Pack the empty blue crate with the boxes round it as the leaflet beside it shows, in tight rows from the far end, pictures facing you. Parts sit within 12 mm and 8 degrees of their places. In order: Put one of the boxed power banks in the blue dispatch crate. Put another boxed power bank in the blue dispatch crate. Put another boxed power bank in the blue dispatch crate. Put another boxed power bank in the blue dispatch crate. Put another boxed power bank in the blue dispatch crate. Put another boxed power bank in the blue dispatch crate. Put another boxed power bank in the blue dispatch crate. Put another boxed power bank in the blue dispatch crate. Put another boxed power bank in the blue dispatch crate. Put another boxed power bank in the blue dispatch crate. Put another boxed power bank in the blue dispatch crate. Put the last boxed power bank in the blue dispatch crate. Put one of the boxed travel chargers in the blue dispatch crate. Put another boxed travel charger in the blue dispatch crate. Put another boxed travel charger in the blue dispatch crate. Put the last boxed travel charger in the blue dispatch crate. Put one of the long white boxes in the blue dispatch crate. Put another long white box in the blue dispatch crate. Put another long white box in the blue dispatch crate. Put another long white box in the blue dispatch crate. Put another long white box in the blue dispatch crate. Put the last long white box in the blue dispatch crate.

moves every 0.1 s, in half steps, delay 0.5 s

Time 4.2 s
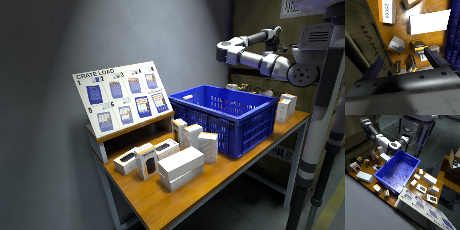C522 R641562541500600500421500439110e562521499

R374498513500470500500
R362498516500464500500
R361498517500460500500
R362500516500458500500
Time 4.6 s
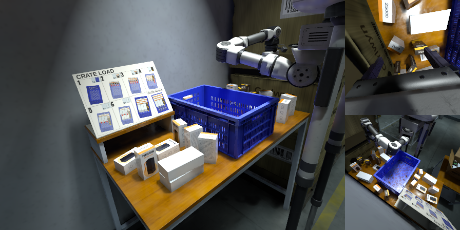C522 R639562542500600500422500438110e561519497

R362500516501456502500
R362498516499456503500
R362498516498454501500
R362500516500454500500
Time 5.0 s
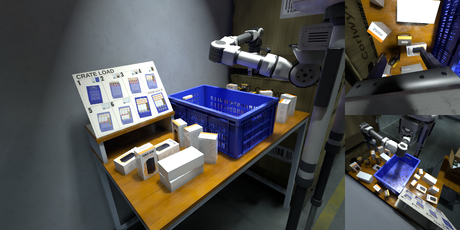C522 R613562544500600500436500423082e550518482

R362500516501454502500
R362500516501454502500
R362498516501454502500
R362498516501454502500
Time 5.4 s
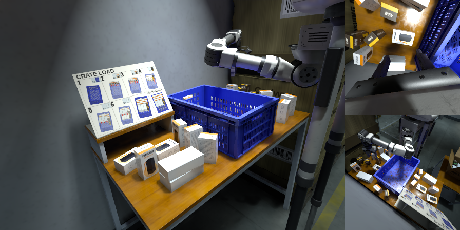C522 R585561548500600500463500407070e543519469

R363500518501456502500
R366510519501458502500
R374528517501460502500
R408568513501462502500
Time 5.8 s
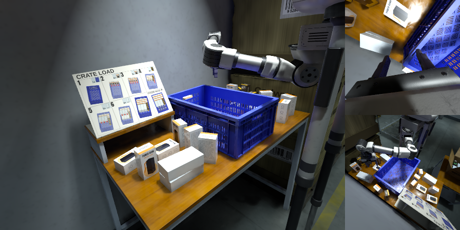C522 R556561551500600500496500400070e541520464

R446604509501468502500
R479612506501476502500
R496592505501482502500
R501554502
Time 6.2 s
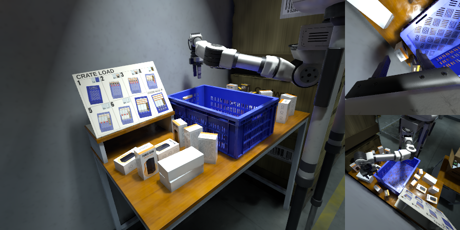C522 R527562554500600500528500404070e542520467

R500524500
hold
hold
hold
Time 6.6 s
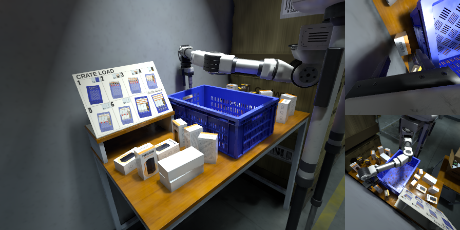C522 R513580556500600500549500413070e542529470

R500522496
R500546491
R500558491
R499552498500502500473
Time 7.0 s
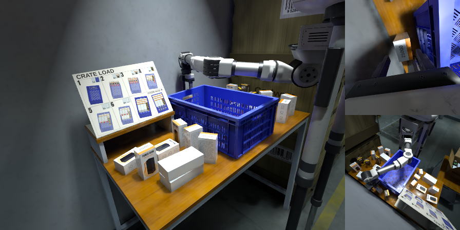C522 R513587556499600500553500415070e541533470

R500534500
R501516502
hold
hold
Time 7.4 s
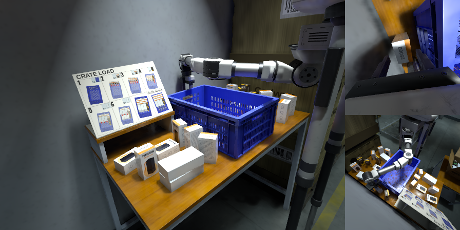C522 R514592555499600500553500415070e541535469

hold
hold
hold
R500500500500500500494
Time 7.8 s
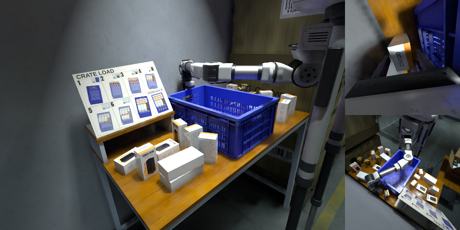C522 R513599555499600500552500414070e540539468

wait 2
R500474500
R500442500
R500404500
R502380499503498501500
R500366500504496503500
R500364500504496503500
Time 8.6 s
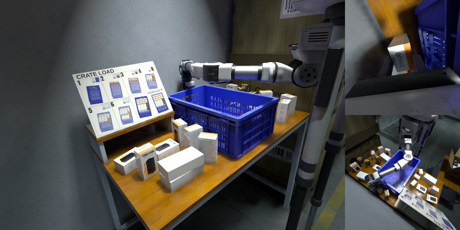C522 R513599555499600500552500414047e540539468

R501364502504496503500
R504368498505496504500
R520376486505496504500
R540392468504496503500
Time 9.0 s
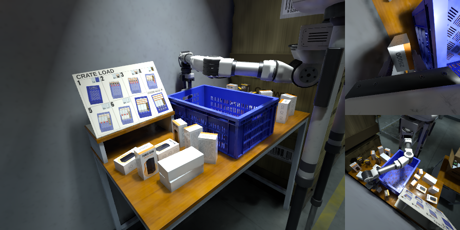C522 R514583555499600500552501415047e541530468

R567430443504496503500
R588470426504496503500
R599500416504496503500e478500390
R596520420504496503500e482510399
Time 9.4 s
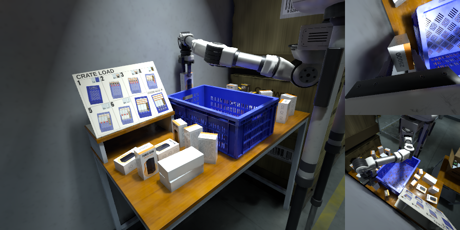C522 R513558555498600503555504416047e544517470

R572560439504496503500e484526421
R545598461503496501500
R520624483504496500500
R506630495
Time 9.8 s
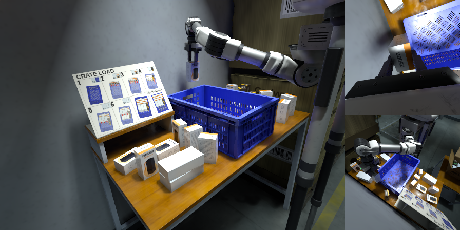C522 R526540545494600506557508418047e543508456

R502630499503498501500
R500626500503496501500
R500610500
R500588500503498501500
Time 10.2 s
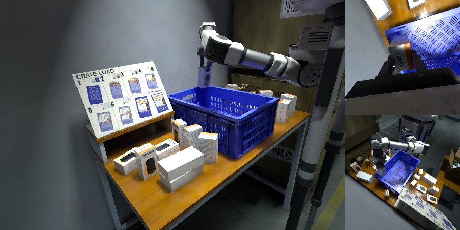C522 R540548532491599509559512420047e539513439

R500552500
R500520500
R500502500
hold
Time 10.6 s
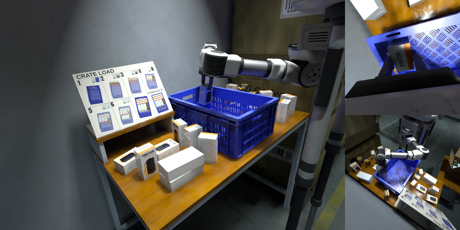C522 R542578531490599511561515422047e536526435

hold
hold
hold
hold
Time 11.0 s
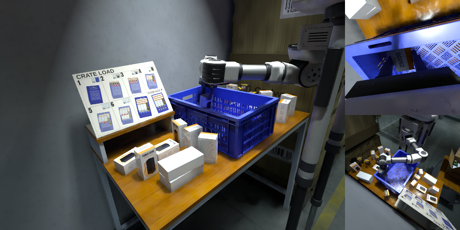C522 R542591531490599512561516423047e535532434

R502496499
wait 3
R497506513
R495516525
R493520530501500502500
R494518523501500502510
R497510513500500500505
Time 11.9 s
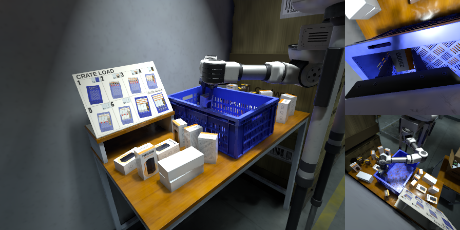C522 R542591531490599512561516423047e535532434

hold
hold
R501498502
hold
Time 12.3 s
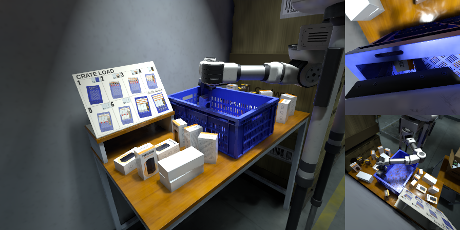C522 R541595536489599512561516423047e535533438

hold
hold
R503474496
R505446493
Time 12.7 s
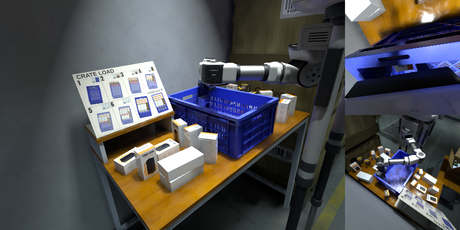C522 R541596537490599512561516423052e535534440

R507422492
R503414489499500498540
R487406471499500498540
R467408445497500499540
R449436414496500497540e508484419
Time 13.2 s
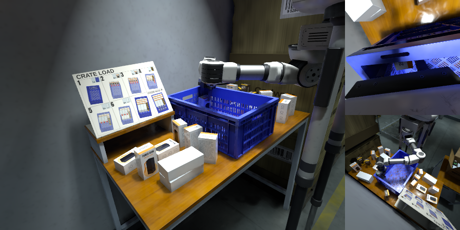C522 R541594537490599512561516423052e535533440

R437472391496500497536
R429496379496500497500
R431502378496500497500
R431502378496498497500
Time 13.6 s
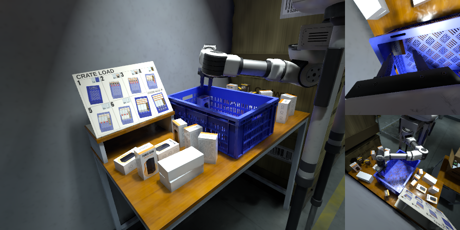C522 R541577534490599512561515423052e536524437

R431502378496498497500
R429500379494500496500
R431500378494500496500
R431500378
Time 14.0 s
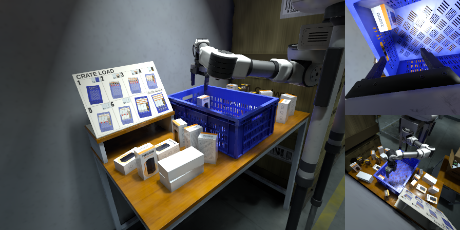C522 R527568510492599510562513422093e539523418

R431500378496498497500
R429500379496498497500
R430502381495500498500
R432512380495500498500
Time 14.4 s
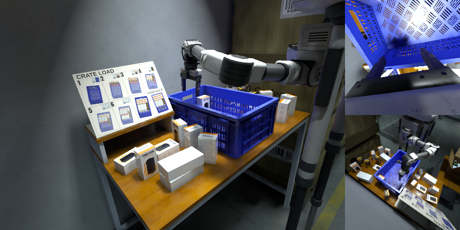C522 R514568488494600507562509422093e545526399

R436528389495500498500
R455570420496498497500
R473608456496498497500
R489634483
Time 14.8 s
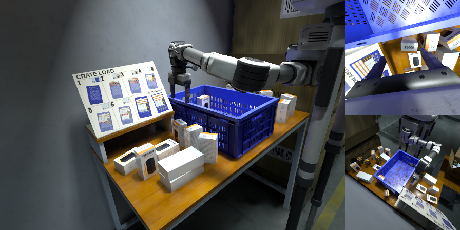C522 R498568459497600505563506423093e552528386

R495634496497500499500
R500618500
R501594502498500501500
R501556502498500501500e501532502
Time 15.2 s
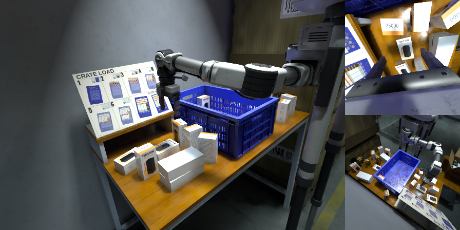C522 R487575440498600502563503423093e556531381

R501522502
R500504500
hold
hold
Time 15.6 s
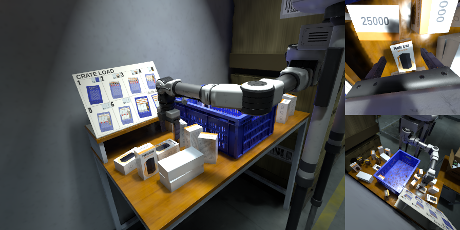C522 R486602438500600500563500423093e556544380

hold
R498524501
R498546501
R500558500
R500554500
R500534500
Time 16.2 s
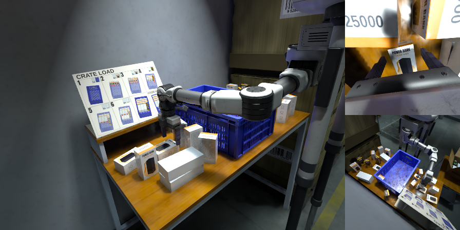C522 R486609438500600499563500423093e556548380

hold
hold
R500498500500500500476
hold
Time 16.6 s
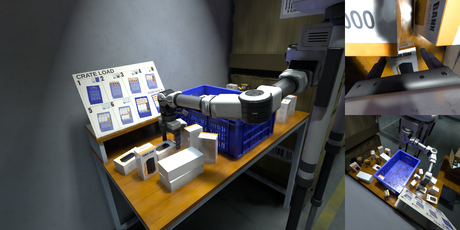C522 R486617438500600499563500423093e556551381

R500500500
hold
hold
hold
hold
